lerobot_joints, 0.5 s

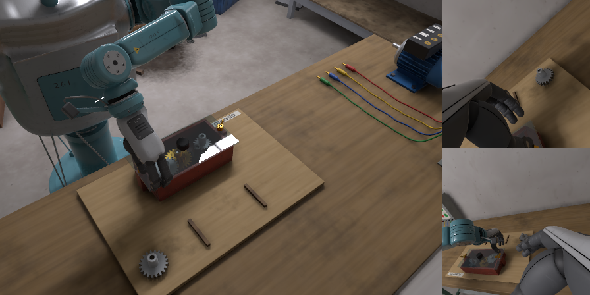R joints 100 62 -20 117 -69 91 -92, 436 -204 294, -12 82 -56, 98 0 -21, 96, tips 15 -12 123, 21 106 124, 4 106 125. L joints 128 7 -96 77 74 -85 81, 646 2 94, 0 0 -100, -98 -18 0, 32, tips 14 -24 124, 24 -72 125, 6 -71 126. Torso joints 125. Camera 1074 -132 655, -55 39 -74, 56 83 3
{"right_j1.pos": 99.8, "right_j2.pos": 62.4, "right_j3.pos": -20.4, "right_j4.pos": 116.6, "right_j5.pos": -68.9, "right_j6.pos": 91.0, "right_j7.pos": -92.0, "right_grip.pos": 100, "right_thumb_x.pos": 15.0, "right_thumb_y.pos": -12.0, "right_thumb_z.pos": 123.1, "right_index_x.pos": 21.2, "right_index_y.pos": 105.6, "right_index_z.pos": 124.3, "right_middle_x.pos": 4.0, "right_middle_y.pos": 106.3, "right_middle_z.pos": 125.3, "left_j1.pos": 128.4, "left_j2.pos": 6.9, "left_j3.pos": -95.7, "left_j4.pos": 76.9, "left_j5.pos": 73.8, "left_j6.pos": -85.2, "left_j7.pos": 80.8, "left_grip.pos": 34, "left_thumb_x.pos": 14.3, "left_thumb_y.pos": -24.3, "left_thumb_z.pos": 124.4, "left_index_x.pos": 23.5, "left_index_y.pos": -71.7, "left_index_z.pos": 125.4, "left_middle_x.pos": 5.8, "left_middle_y.pos": -71.3, "left_middle_z.pos": 125.7, "t1.pos": 125.3}

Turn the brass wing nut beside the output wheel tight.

{"right_j1.pos": 99.1, "right_j2.pos": 62.6, "right_j3.pos": -20.3, "right_j4.pos": 116.8, "right_j5.pos": -68.9, "right_j6.pos": 90.7, "right_j7.pos": -92.3, "right_grip.pos": 100, "right_thumb_x.pos": 15.0, "right_thumb_y.pos": -12.0, "right_thumb_z.pos": 123.1, "right_index_x.pos": 21.2, "right_index_y.pos": 105.6, "right_index_z.pos": 124.3, "right_middle_x.pos": 4.0, "right_middle_y.pos": 106.3, "right_middle_z.pos": 125.3, "left_j1.pos": 128.0, "left_j2.pos": 6.6, "left_j3.pos": -95.2, "left_j4.pos": 78.4, "left_j5.pos": 73.5, "left_j6.pos": -84.4, "left_j7.pos": 80.3, "left_grip.pos": 37, "left_thumb_x.pos": 18.2, "left_thumb_y.pos": -21.3, "left_thumb_z.pos": 124.3, "left_index_x.pos": 23.5, "left_index_y.pos": -71.7, "left_index_z.pos": 125.4, "left_middle_x.pos": 5.8, "left_middle_y.pos": -70.8, "left_middle_z.pos": 125.7, "t1.pos": 127.1}
